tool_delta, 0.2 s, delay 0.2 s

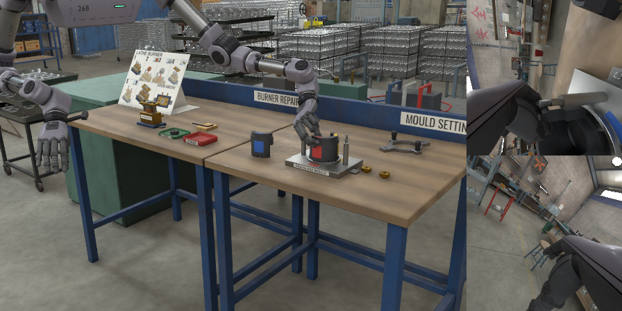R -499 461 1247, 6 95 -29, 22 -30 -93, 96, tips 15 -12 123, 26 105 124, 5 106 125, -16 106 122, -40 102 103. L 246 464 1406, 48 70 -53, 74 0 67, 11, tips 15 -35 123, 22 -61 125, 5 -61 125, -12 -43 56, -28 -40 51. Base. Camera 552, -1 33 94, 100 4 0

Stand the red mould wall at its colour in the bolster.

R500500500 L500501500500500500503t500501500i500499500m500499500r500500500l500500500 B500500500
